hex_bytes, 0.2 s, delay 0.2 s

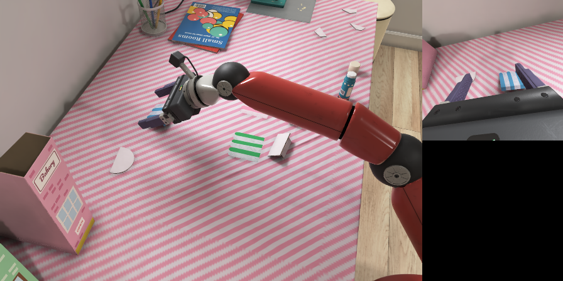R -140 635 625, -80 56 22, 26 0 96, 96. Camera 722, 0 77 64, 100 1 0

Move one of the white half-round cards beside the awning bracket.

7C56588DA8468177D3204
